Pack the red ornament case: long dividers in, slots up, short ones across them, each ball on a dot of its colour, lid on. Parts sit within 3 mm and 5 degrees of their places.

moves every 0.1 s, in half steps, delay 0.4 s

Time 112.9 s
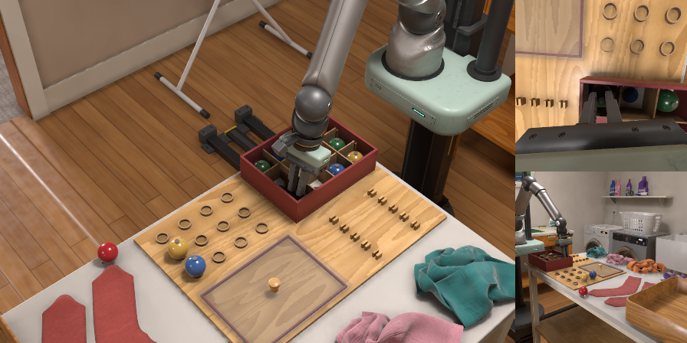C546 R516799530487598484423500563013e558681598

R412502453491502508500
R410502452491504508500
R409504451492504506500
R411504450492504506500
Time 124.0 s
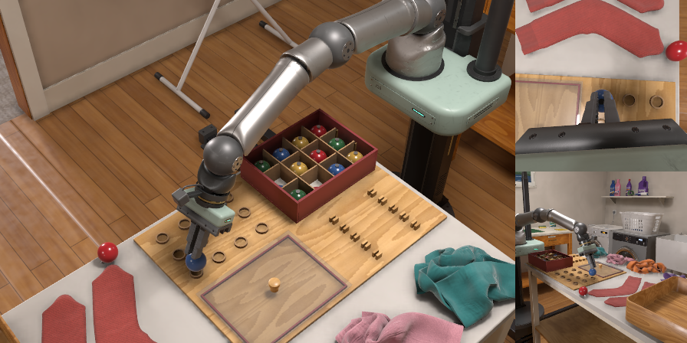C546 R463793485470589465424500565008e535729575

R563492584
R564502588
R564502588
R566502587
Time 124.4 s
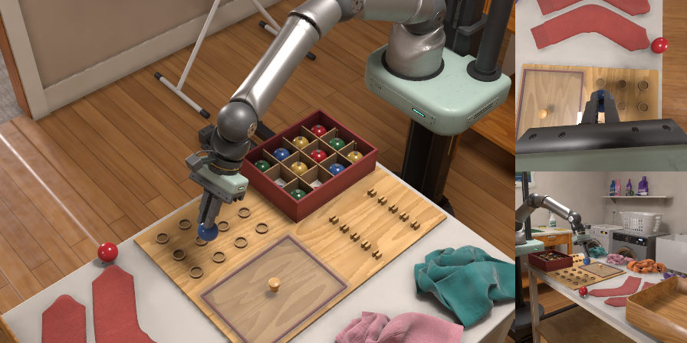C546 R472784496470589465424500565008e540703587

R567502585
R565502584
R563502586
R560504581
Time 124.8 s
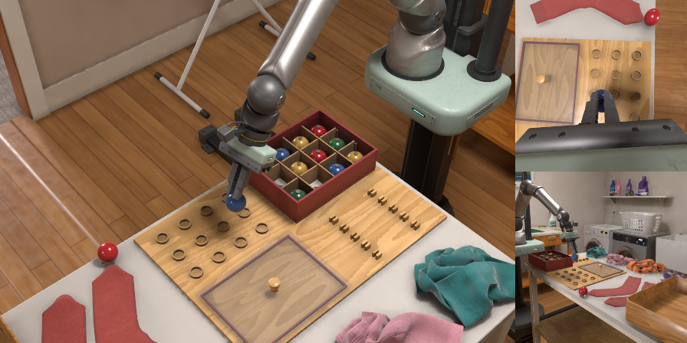C546 R486784516470589465424500565008e549685599

R556508573
R540518551
R520524528
R506518508
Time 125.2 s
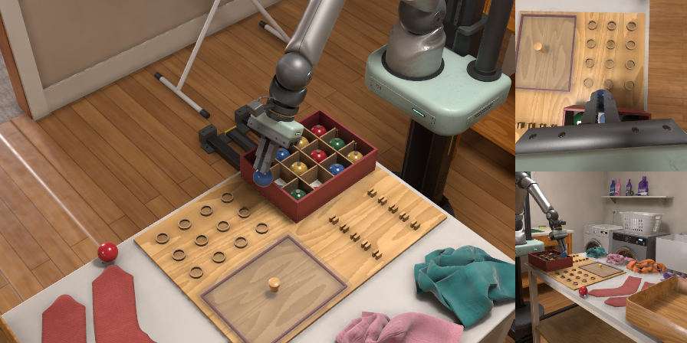C546 R500784534470589465424500565008e559674610

R501506503
hold
hold
R500512500
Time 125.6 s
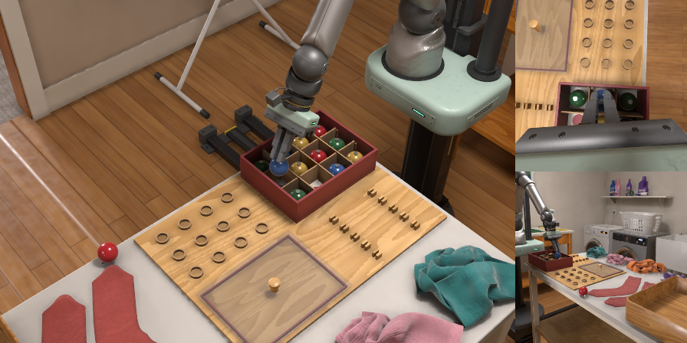C546 R506788542471589465424500565008e562672613

R500528500
R499548497
R500560500
R500552500
R500534500
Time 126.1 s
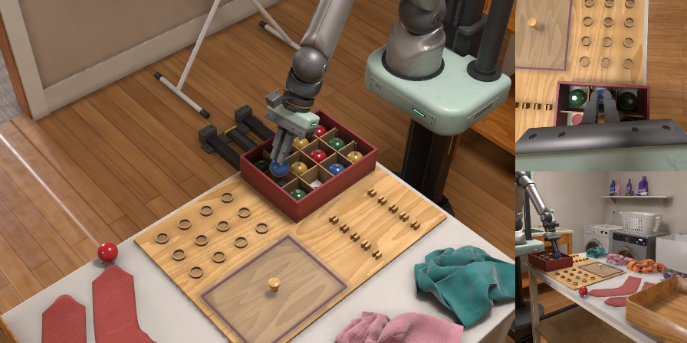C546 R506790542471589466424500565008e561673611

R500516500
hold
hold
R500500500500500500510
